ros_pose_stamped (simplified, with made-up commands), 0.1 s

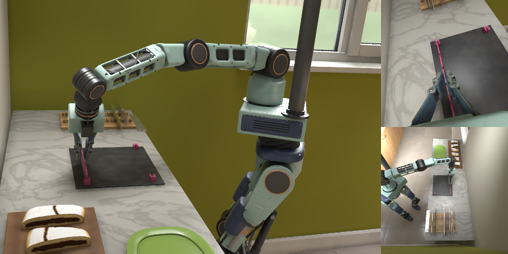R 523 441 52, 25 -45 -86, -87 -49 0, 10. Camera -32 1671 567, 18 -94 -30, -97 -21 8
pose: {position: {x: 0.5235, y: 0.4411, z: 0.0524}, orientation: {x: 0.833, y: -0.485, z: 0.229, w: 0.134}}
gripper: {position: 0.0100}

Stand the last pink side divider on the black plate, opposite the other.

pose: {position: {x: 0.5247, y: 0.4384, z: 0.0774}, orientation: {x: 0.833, y: -0.485, z: 0.230, w: 0.133}}
